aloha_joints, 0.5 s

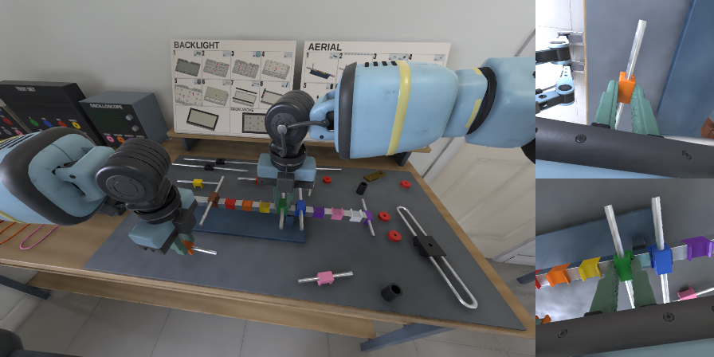R joints 142 10 -109 90 -67 76 74, 494 1 104, 0 1 -100, -1 -100 -1, 17. L joints 122 54 -89 131 93 -91 -19, 386 208 64, 0 -1 -100, 99 -12 0, 17. Torso joints 373. Base. Camera 210 9 431, 74 7 -67, 10 -99 0
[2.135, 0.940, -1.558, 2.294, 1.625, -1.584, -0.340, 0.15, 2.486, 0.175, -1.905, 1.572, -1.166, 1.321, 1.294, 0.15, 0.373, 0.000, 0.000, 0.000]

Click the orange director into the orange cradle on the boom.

[2.151, 0.937, -1.542, 2.289, 1.651, -1.600, -0.350, 0.00, 2.485, 0.174, -1.904, 1.572, -1.168, 1.321, 1.295, 0.26, 0.373, 0.000, 0.000, 0.000]
